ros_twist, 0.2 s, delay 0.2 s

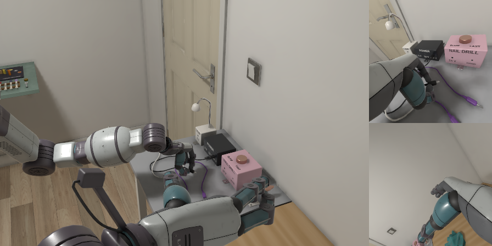R 628 -306 612, 30 92 -26, 95 -31 2, 119, tips 21 -14 152, 30 130 154, 6 130 155. L 668 449 41, 23 -16 -96, -51 -86 2, 0, tips 24 -44 132, 27 -72 135, 9 -56 78. Base. Camera 540 -753 994, 8 85 -51, 99 -10 -1

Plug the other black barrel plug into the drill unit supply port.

right_twist: {linear: {x: 0.000, y: 0.000, z: 0.000}, angular: {x: 0.00, y: 0.00, z: 0.00}}
right_gripper: {position: 0.119}
right_thumb: {thumb_x: 0.000, thumb_y: 0.000, thumb_z: 0.000}
right_index: {index_x: 0.000, index_y: 0.000, index_z: 0.000}
right_middle: {middle_x: 0.000, middle_y: 0.000, middle_z: 0.000}
left_twist: {linear: {x: 0.067, y: -0.031, z: 0.009}, angular: {x: 0.03, y: 0.00, z: 1.26}}
left_gripper: {position: 0.000}
left_thumb: {thumb_x: 0.000, thumb_y: 0.000, thumb_z: 0.000}
left_index: {index_x: 0.002, index_y: 0.009, index_z: -0.001}
left_middle: {middle_x: 0.000, middle_y: 0.000, middle_z: 0.000}
cmd_vel: {linear: {x: 0.000, y: 0.000}, angular: {z: 0.00}}
